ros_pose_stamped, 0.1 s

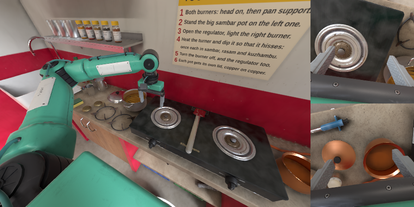R 462 -523 996, 0 0 -100, 0 100 0, 110. L 488 242 1024, 0 -1 -100, -6 100 -1, 100. Base. Head 27 40. Camera 130 38 1364, 68 35 -64, 45 -89 0
right_pose: {position: {x: 0.4621, y: -0.5226, z: 0.9961}, orientation: {x: 0.000, y: -1.000, z: -0.001, w: 0.001}}
right_gripper: {position: 0.1100}
left_pose: {position: {x: 0.4878, y: 0.2416, z: 1.0242}, orientation: {x: -0.028, y: 1.000, z: -0.003, w: 0.001}}
left_gripper: {position: 0.1000}
base: {forward: 0.0000, left: 0.0000, turn_left: 0.000}
head: {pan: 0.470, tilt: 0.698}

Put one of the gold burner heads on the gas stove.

right_pose: {position: {x: 0.4623, y: -0.5224, z: 0.9960}, orientation: {x: 0.000, y: -1.000, z: -0.001, w: 0.001}}
left_pose: {position: {x: 0.4871, y: 0.2951, z: 1.0126}, orientation: {x: -0.031, y: 0.999, z: 0.000, w: 0.004}}
left_gripper: {position: 0.0970}
base: {forward: 0.0000, left: 0.0001, turn_left: 0.000}
head: {pan: 0.467, tilt: 0.698}
